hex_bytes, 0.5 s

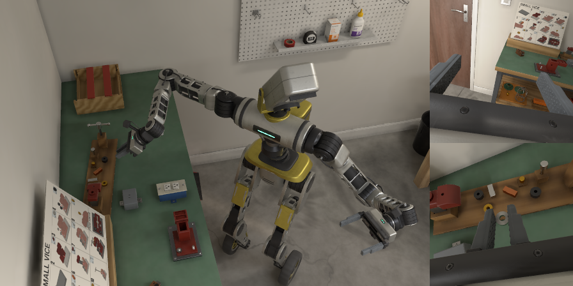R -394 1350 1264, -77 64 -4, -5 0 100, 19. L 458 1246 793, -93 7 -37, -37 4 93, 110. Base. Camera 1497, 0 71 70, 100 0 0

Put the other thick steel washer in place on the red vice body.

62A3214C49A77EE692FF2800800800800800800000800800800
